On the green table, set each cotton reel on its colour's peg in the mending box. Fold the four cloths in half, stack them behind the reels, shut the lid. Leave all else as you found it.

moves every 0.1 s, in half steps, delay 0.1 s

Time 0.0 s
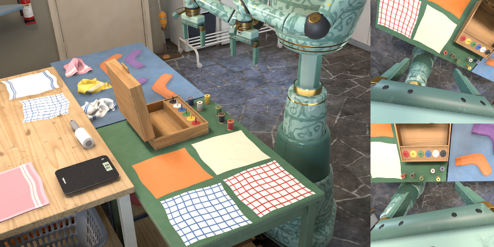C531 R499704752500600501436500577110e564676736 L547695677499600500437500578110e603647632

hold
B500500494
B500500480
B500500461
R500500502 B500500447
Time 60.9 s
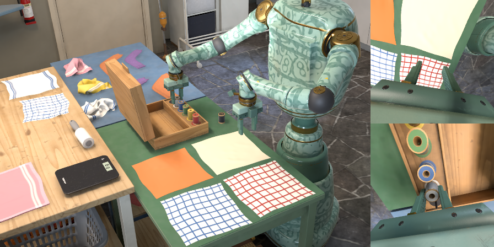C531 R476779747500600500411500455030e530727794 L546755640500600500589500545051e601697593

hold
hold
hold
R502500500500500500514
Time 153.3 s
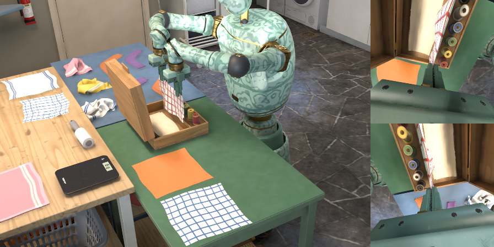C531 R461746744500600500412500453002e458697816 L479745703501600501588499547002e540695664

R504510502 L504510502
R504516502 L504516504
R504522502500502500500 L506520504
R504524502 L506522502500502500500
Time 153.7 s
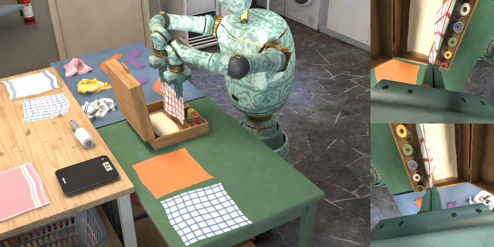C531 R461749744500600500411500454002e458699816 L479748704501600500589499547002e540697664

R506524504 L506524502
R506524504 L506524504498502502500
R506524504500502500500 L506524504
R504524502 L504524502
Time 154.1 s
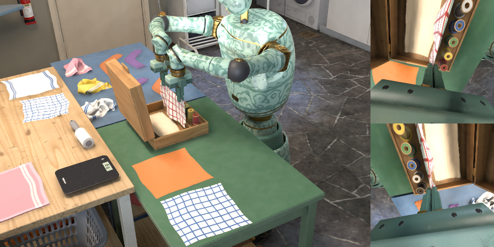C531 R462755745500600500411500454002e457702817 L480753704500600500589500545002e540700663

R504524500 L502524500
R502524500 L500524500
R498524500 L498524500
R494524498500500502500 L494524498
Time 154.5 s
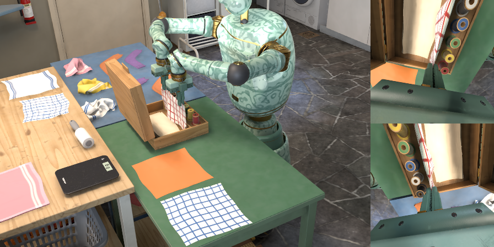C531 R462760745500600500411500455002e456706817 L480759704500600500589500545002e539703662

R490522495 L492522496
R488520493 L488522493
R486520493 L488520493
R486518493 L486520493
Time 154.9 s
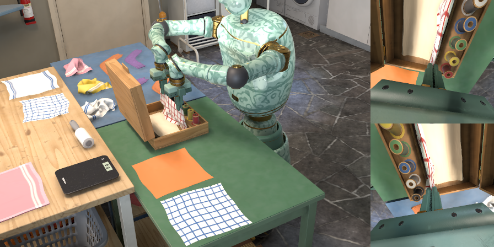C531 R460765743500600500411500455002e456709816 L478764703500600500589500545002e538707663

R486518493 L486518493
R486520495 L488518493
R486520495 L488520493
R486518493 L486518493
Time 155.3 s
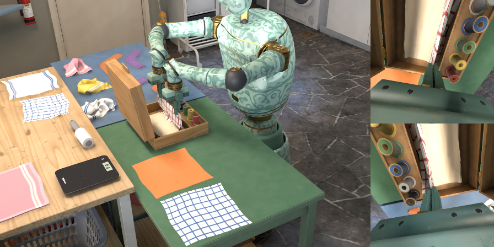C531 R457769742500600500411500455002e456712814 L475768701500600500589500545002e537710664

R486518493 L486518493
R484516493 L484518493
R484516493 L485516491
R483516491 L485514491
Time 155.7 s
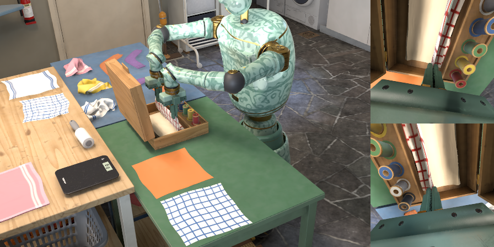C531 R454772741500600500411500455002e457715813 L472771700500600500589500545002e535712665

R483514491 L483514491
R483512491 L483514491
R483512491 L483514491
R481512491 L483512491
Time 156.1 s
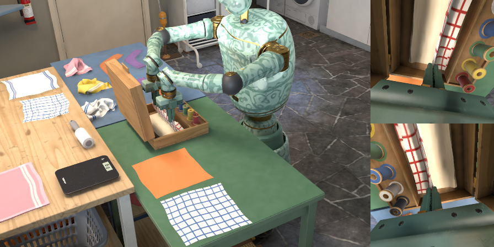C531 R450776738500600500411500455002e457718810 L468775698500600500589500545002e533716667

R481510491 L481510491
R481510491 L481510491
R479508491 L481510491
R479508491 L481508489
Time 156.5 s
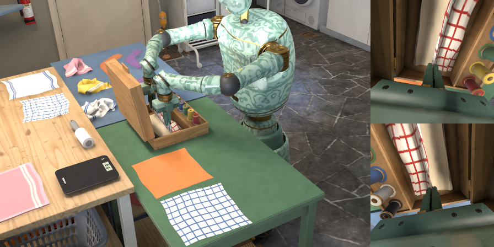C531 R445779736500600500411500455002e458720807 L463777696500600500589500545002e531718669

R481510491 L481510489
R482514493 L483512491
R484516493 L486516493
R486520493 L488520493
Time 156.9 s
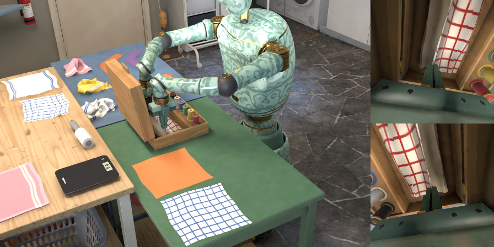C531 R441782734500600500411500455002e459722804 L459780694500600500589500545002e528720672

R488522495 L490522493
R490520495500500502500 L490522495
R492518497 L492520497
R494516498 L494516496
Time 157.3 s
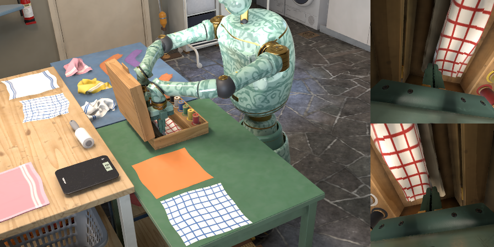C531 R439786733500600500411500455002e460724802 L457785693500600500589500545002e527722674

R496512498 L496510496
R496506498 L496506498
hold
hold
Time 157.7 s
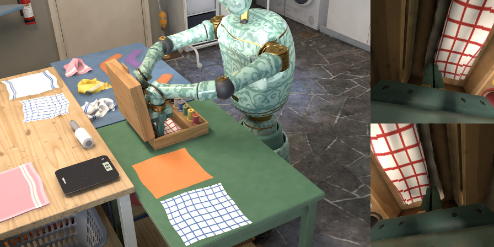C531 R438788732500600500411500455002e461726801 L456787692500600500589500545002e526724675

hold
R498500500500500500512 L498500498500500500512
R494502498500500500520 L494502496500500500520
R490502495 L492502496
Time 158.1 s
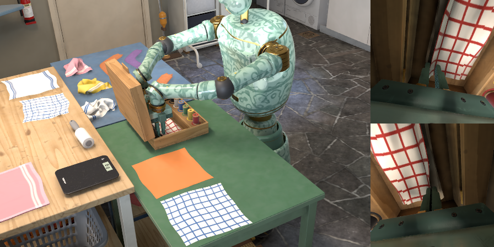C531 R438788732500600500411500455002e461726800 L455787692500600500589500545022e526724676

R490500495 L490500495
R490498495 L488498495
R490498495 L490498495
hold
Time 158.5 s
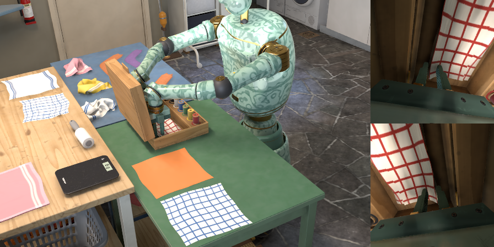C531 R435789731500600500411500455022e462726798 L453787690500600500589500545022e524725679

hold
L500496500
hold
R500498500
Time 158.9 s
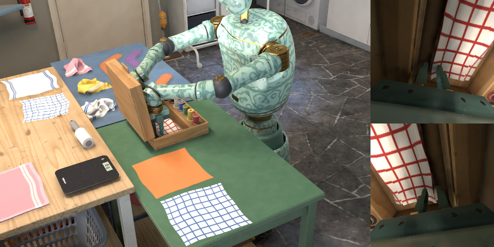C531 R435789731500600500411500455022e462726798 L453787690500600500589500545022e524725679

hold
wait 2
R504490502 L502492502
R504482502 L504482502
R506466502 L508466503
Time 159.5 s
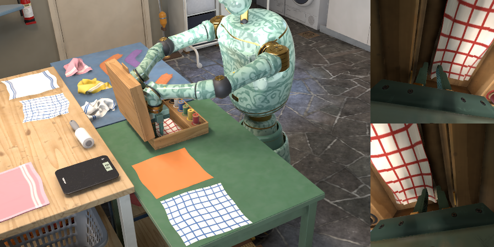C531 R435787731500600500411500455022e462725798 L453785690500600500589500545022e524724678

R510452505 L510454505
R516440507 L513440509
R519434511500500500507 L519434511500500500507
R527432514 L525432512
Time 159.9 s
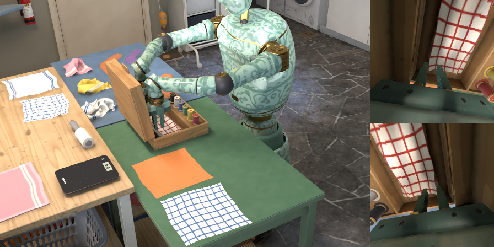C531 R437777732500600499411499455022e461721800 L455776692500600500589500545025e526720676

R531436516500500498509 L529436514500500500509
R535438516 L533438518
R535442518502500500514 L535440518500500498514
R535446516 L535444516
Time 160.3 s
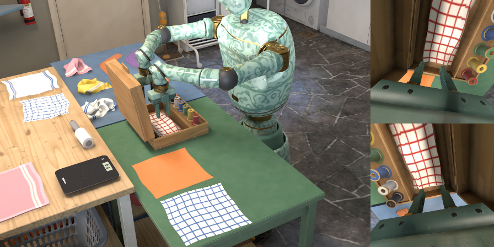C531 R444762736499600500411499455052e458711807 L462761695500600499589501545052e530710670

R529454514500500498508 L529454514502500500508
R521468511 L521468511
R513480509 L513480509
R508490503 L506490504
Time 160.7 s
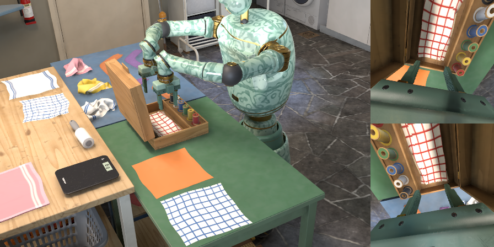C531 R449755738500600500411500455060e458706810 L467754697499600500589501545060e533705668

R502496500
hold
hold
hold
B500505500
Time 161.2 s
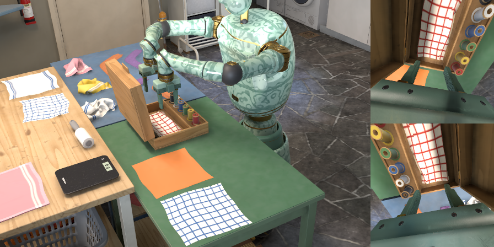C531 R449755738500600500411500455060e458706810 L467754697500600500589500545060e533705668

B501515500
L502498498 B501526500
L504498494500500500500 B502536500
B502545499
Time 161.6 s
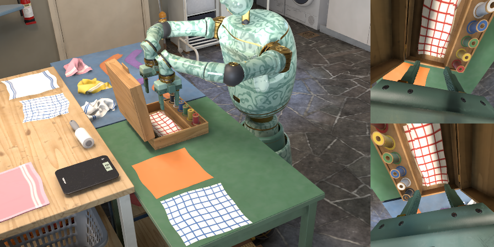C531 R451755733500600499411500455060e460706805 L469754693500600500589500545060e535704663

B503553499
L502500498 B503558499
B503563499
B503566499
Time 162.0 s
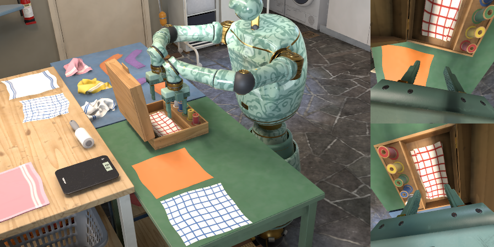C531 R460755714500600500411500455060e469706785 L478754673500600500589500545060e544704643

B503568499
B503565499
B503563499
B503557499
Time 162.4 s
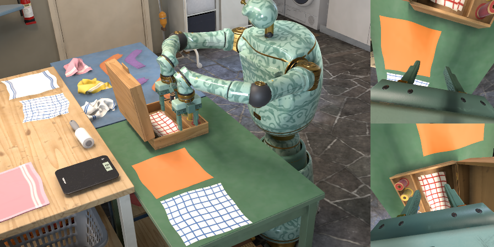C531 R473755686500600500411500455060e484706755 L491754645500600500589500545060e558704612

B502551500
B502544500
B502535500
B502525500
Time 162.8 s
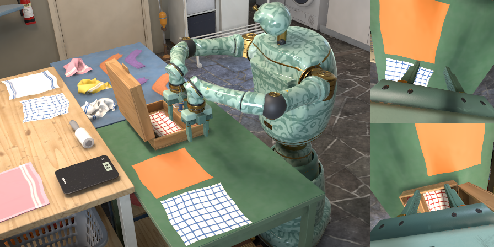C531 R481755667500600500411500455060e491706737 L499754626500600500589500545060e566704595

B501514500
hold
hold
hold
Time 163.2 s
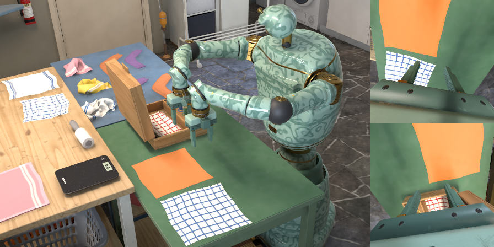C531 R483755662500600500411500455060e493706734 L501754621500600500589500545060e567704592

hold
hold
R500504500 L500504500
R500518500e494514500 L500518502e496520496
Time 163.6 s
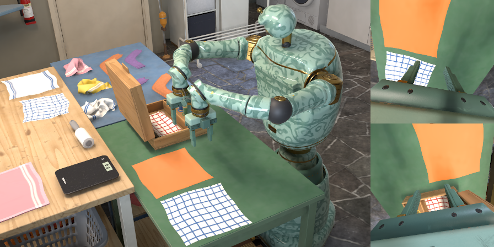C531 R483755662500600500411500455060e493706734 L501754622500600500589500545060e567705592

R500538500e488530499 L500538500e493538490
R498552500e484540501 L500552498500500498500e491548485
R498550500500500498500e484540501 L498550498e491544485
R502542502e484536501 L502542502e493540486
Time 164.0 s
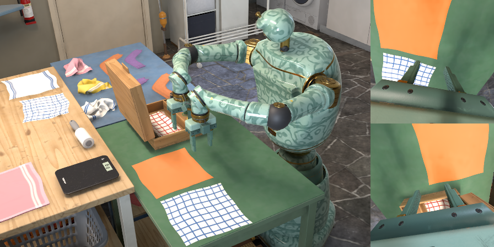C531 R483762662500600500411500455060e491711734 L501761622500600500589500545060e566711590

R502532502500500500500e484528503 L502530502e495532486
R504522502500500502500e484522503 L504522502e495528486
R504508500e490510501 L502508500500500502500e497514490
hold
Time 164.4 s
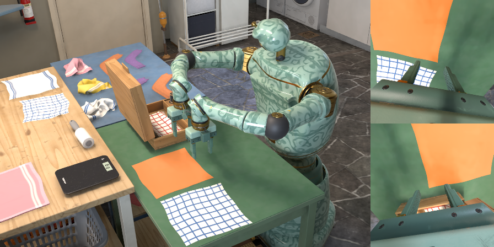C531 R483771663500600500411500455060e487718735 L501769622500600500589500545060e564719586

L504494502
hold
hold
R494504498 L494504498
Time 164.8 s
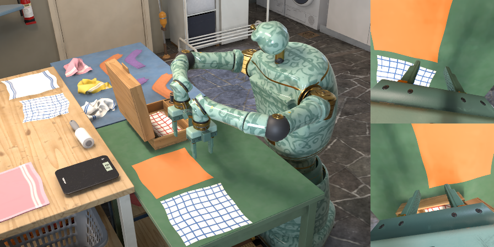C531 R483770663500600500411500455060e487718735 L501768622499600500589501545060e564719586

R490506497500502500504 L490506495500500500503
R480512493500504500500 L482514493
R471520486500506500503 L473520488500500498504
R463526482500506500500 L463526486
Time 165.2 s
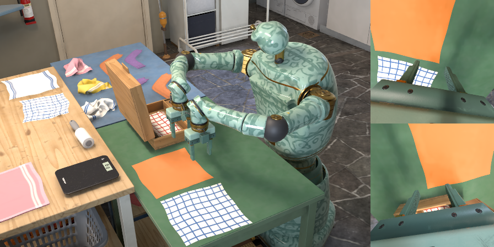C531 R481771662500600500410500456064e487719734 L499770621500600500589500545063e563720587

R457530481500506498503 L457528483500500500504
R455530479500508498500 L455530483
R455528479500508500505 L455530483500500500504
R457530479500508500500 L457530483
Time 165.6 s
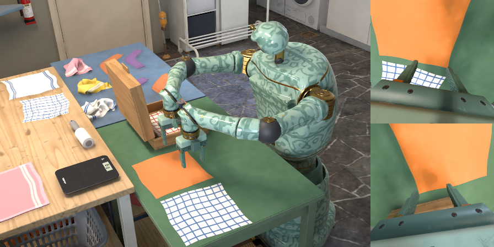C531 R472778658502600500408502461070e488724728 L490776618501600500589499545071e558725592

R457532481500510500500 L459532483
R461536484500508500500 L463538486500498502500
R469540486 L469542488
R481544491500502502500 L480544493
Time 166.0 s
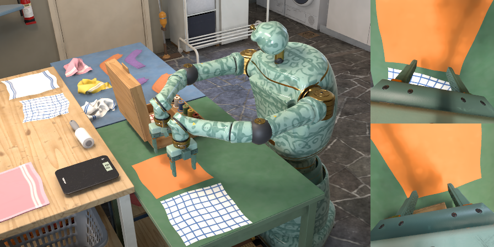C531 R463785653503600501406503467075e491729719 L482783614502600501589498545075e552730600

R492542496 L492540497
R498530500 L500530500
R500518502 L502516500
R500508502 L502508500
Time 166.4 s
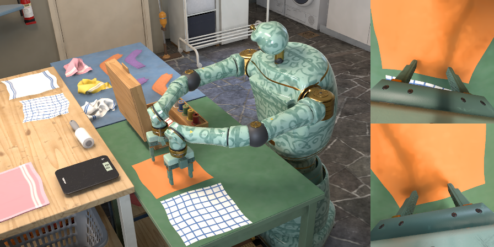C531 R461793652503600501405503468075e492734716 L479792613501600501589499545075e550735603

R502502500500500500500
hold
hold
hold
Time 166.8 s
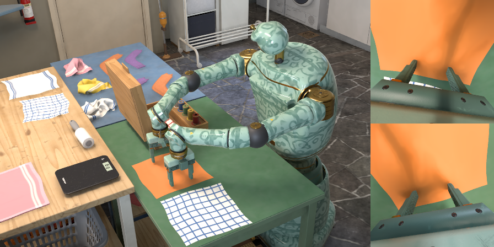C531 R461794652503600501405503468075e492735716 L479793613501600501589499545075e550736603

R500500500 L500500502
R500504500 L502504500
R502506500 L502506500
R502506500 L502506500
R502506502 L500506502
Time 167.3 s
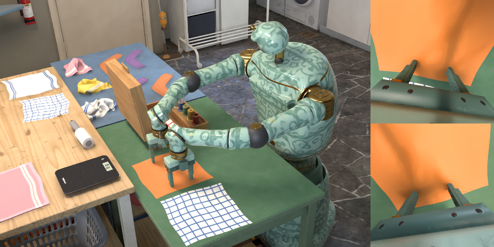C531 R461795652503600501405503468075e492735716 L479794613501600501589499545074e550736603

R500506502 L502508502
R500504500 L502508502500500498503
hold
hold
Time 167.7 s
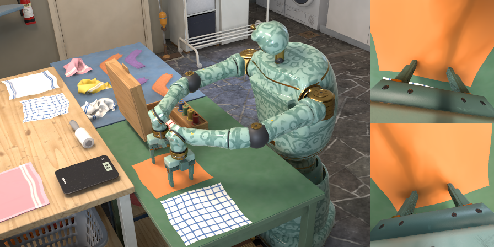C531 R461796652502600501405502468075e492736716 L479794613500600500589500546077e550737603

L500506500502502498500
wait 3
R500506500
hold
hold
R502506502500500498490 L500508502502500498491
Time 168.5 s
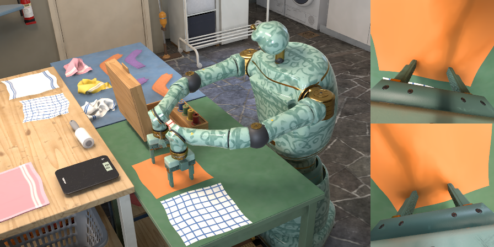C531 R461796652502600501405502468075e493736716 L479794613500600500589500545077e550737603

R504506502500500498490 L504508502
R508508503500500498490 L508506504500500498492
R512506505500500498491 L512506507
R514506505500500498490 L514506507502502498490
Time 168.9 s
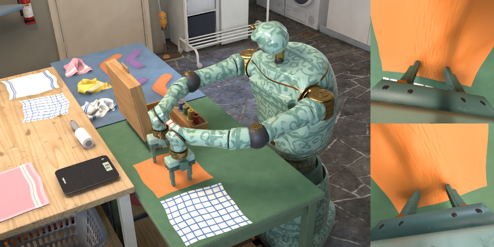C531 R461796652502600500405502467057e492736717 L479794613500600499589500546061e551736601

R512506505500500498493 L514506507
R514506505502500498490 L512508507502500498490
R514506505 L512506507500500498490
R514506503500500498490 L514506505500500498492
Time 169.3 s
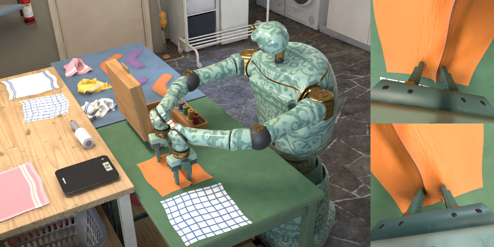C531 R463796653502600501405502468043e491736719 L481794614499600500589501545041e552737599

R514506503500500498490 L514506507
R514506505500500500492 L512506505502500498492
R514506505 L514506507
R512506505500500498492 L512508505500500498490
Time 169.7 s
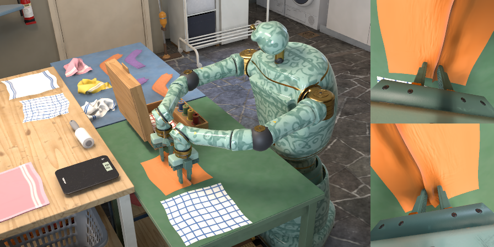C531 R465796654502600501405502468025e490736721 L483794615500600500589500545026e553736598

R512506503 L512506505500500498490
R510506503500500498493 L510506505500500498494
hold
R506506502500500500494 L506508502502500498493
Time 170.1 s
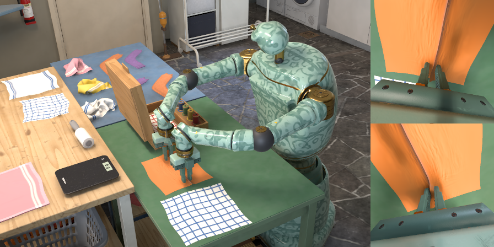C531 R467796654502600501405502468011e490736722 L484794616500600500589501545014e554736597

R506506500500500500494 L506506502502500498495
R506508500
hold
hold
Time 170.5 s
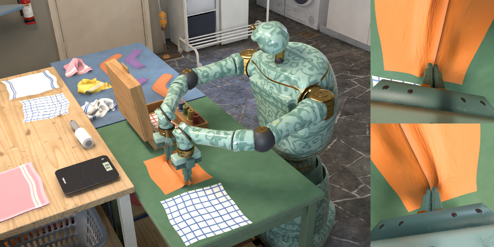C531 R467796654501600500405501468002e490736722 L485794616500600500589500545002e555736596

hold
R506502502 L504502502
R510496503 L506496502
R512482505 L510482505
R514466507 L512466505
R517454509 L516454507
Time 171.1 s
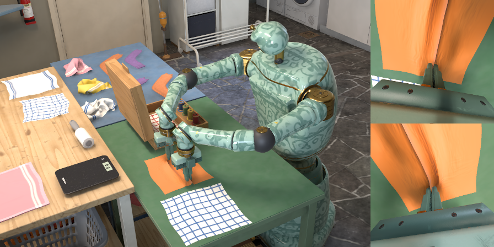C531 R468795655502600501405502468002e489735723 L486793617501600500589499545002e555736595

R521452509 L519452511
R521452511500498498500 L521452511
R523452513500494498500 L523452511
R527452514500490500500 L525452514
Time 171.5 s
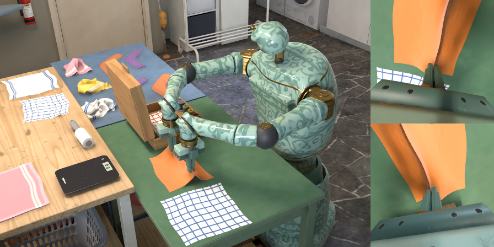C531 R473784657502600500406502466002e488727728 L490782619500600500589500545002e558728592

R527454514500490500500 L525452514
R527452512500492500500 L525454514
R527454514500492500500 L525454514
R529456514502492500500 L527456512
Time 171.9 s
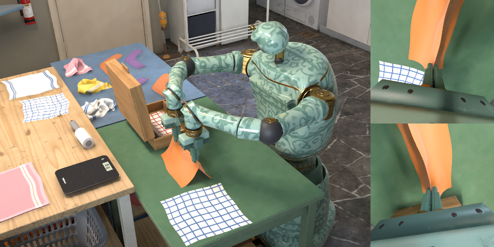C531 R477775659502600500408502461002e487723731 L495773621500600500589500545002e560723590

R529456514502492500500 L527454514
R531456514500494500500 L529456516
R529456516500496500500 L529458516
R531456516500498500500 L531458516
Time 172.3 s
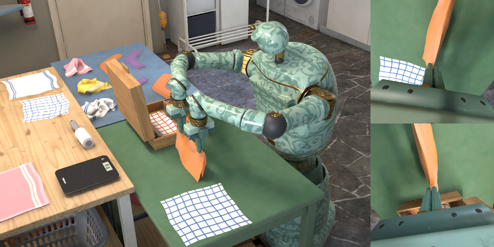C531 R484765663501600500410501456002e487715735 L501763624500600500589500545002e564715588

R533458516 L531458516
R533460516 L531458516
R533460516 L531458516
R533460516 L533460516
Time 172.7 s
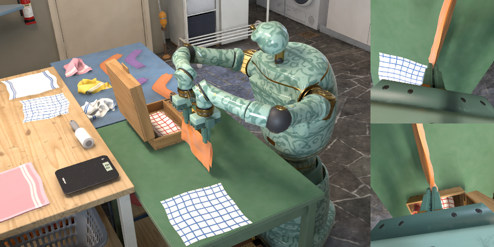C531 R490756666501600500411501455002e489708738 L507754628500600500589500545002e567708587

R533460516 L533460516
R531462516 L529464516
R527468514 L525468514
R519478509 L519478509
